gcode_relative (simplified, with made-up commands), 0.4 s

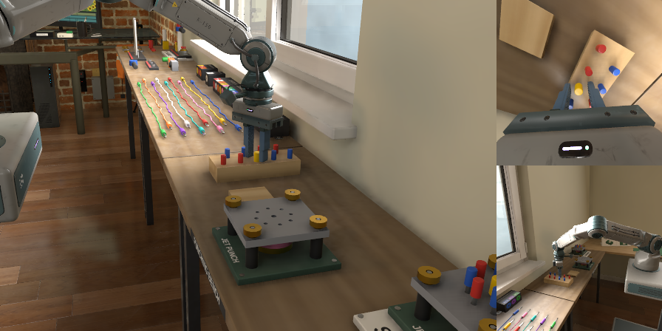R 631 142 54, 0 0 -100, -54 84 0, 32. Base. Camera 327 -883 428, 25 90 -35, 96 -26 2

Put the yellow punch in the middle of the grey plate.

G91 G1 X0.0 Y0.0 Z-0.3 A0.0 B0.0 C0.0 S23.4
